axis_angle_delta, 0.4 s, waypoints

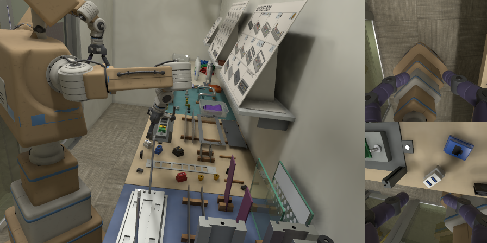R 415 -141 89, 3 37 -93, -73 -62 -27, 48, tips 0 -32 146, 0 32 147. L 346 236 282, 0 0 -100, 71 -70 0, 45, tips 0 31 146, 0 -31 146. Base. Camera -255 -967 627, 67 62 -40, 71 -69 12

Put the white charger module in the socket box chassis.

right position: 0.0 0.6 -0.3; rotation: -0.45 -0.20 0.87 30.2; gripper: 4.7; thumb: 0.0 0.0 0.0; index: 0.0 0.0 0.0
left position: 0.0 -0.1 0.0; rotation: -0.38 -0.31 0.87 0.9; gripper: 4.5; thumb: 0.0 0.0 0.0; index: 0.0 0.0 0.0
base: 0.0 0.0 0.0
